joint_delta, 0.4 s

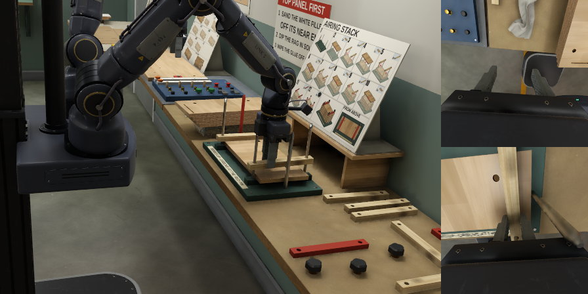R joints 7 36 -1 96 -26 48 10, 487 -274 79, 0 0 -100, 1 -100 0, 21. L joints 6 10 -14 97 -18 68 -13, 401 387 227, 0 0 -100, -1 -100 0, 66. Torso joints 508. Base. Camera -91 -1435 606, 33 87 -36, 94 -33 8

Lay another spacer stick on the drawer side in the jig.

R503519494504494475505515 B500500500
